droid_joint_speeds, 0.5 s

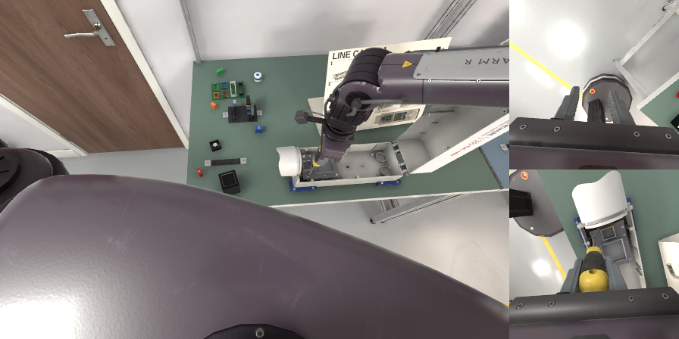R joints 105 16 -125 100 -58 10 -107, 446 -57 1049, 0 0 -100, 98 17 0, 31. L joints 67 136 -101 121 -59 0 -47, 108 539 1054, -1 0 -100, 87 -50 0, 44. Torso joints 913. Base. Head 20 66. Camera 110 23 1600, 38 14 -91, 34 -94 0

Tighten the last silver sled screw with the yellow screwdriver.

[-0.23, 0.12, 0.30, -0.03, -0.29, -0.18, 1.99, 1.00, 0.00, 0.00, 0.01, 0.00, 0.00, 0.00, 0.00, 0.60, -0.001, 0.000, 0.000, 0.000, 0.00, 0.00]
